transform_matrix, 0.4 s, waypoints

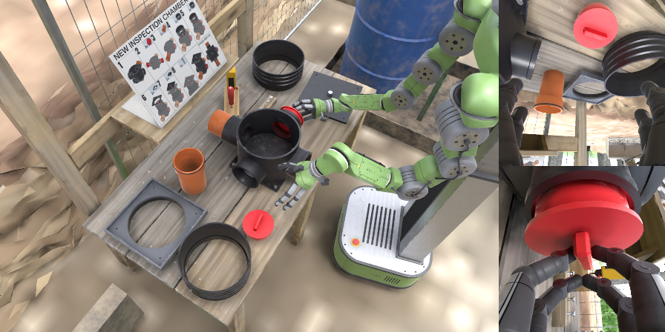R 588 -196 90, 89 46 -8, 13 -7 99, 10, tips 18 -9 146, 18 17 147, -18 6 145, -18 -6 145. L 515 318 289, 60 12 -79, -20 98 0, 126, tips 18 74 147, 18 -74 147, -18 -74 147, -18 74 147. Base. Camera 421 1023 1474, 16 -53 -83, -95 -30 0
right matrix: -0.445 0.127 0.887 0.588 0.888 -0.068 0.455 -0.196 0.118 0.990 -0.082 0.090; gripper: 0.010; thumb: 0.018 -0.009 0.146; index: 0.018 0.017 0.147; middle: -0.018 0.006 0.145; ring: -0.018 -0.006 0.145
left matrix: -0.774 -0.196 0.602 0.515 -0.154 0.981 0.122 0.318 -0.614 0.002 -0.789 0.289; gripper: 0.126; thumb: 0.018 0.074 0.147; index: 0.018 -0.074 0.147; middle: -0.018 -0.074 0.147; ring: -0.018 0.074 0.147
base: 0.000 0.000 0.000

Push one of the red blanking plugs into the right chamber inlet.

right matrix: -0.444 0.128 0.887 0.590 0.888 -0.069 0.455 -0.192 0.120 0.989 -0.083 0.089; gripper: 0.000; thumb: 0.018 -0.007 0.145; index: 0.019 0.015 0.146; middle: -0.018 0.008 0.145; ring: -0.018 -0.007 0.146
left matrix: -0.775 -0.196 0.601 0.517 -0.154 0.981 0.122 0.318 -0.613 0.002 -0.790 0.288
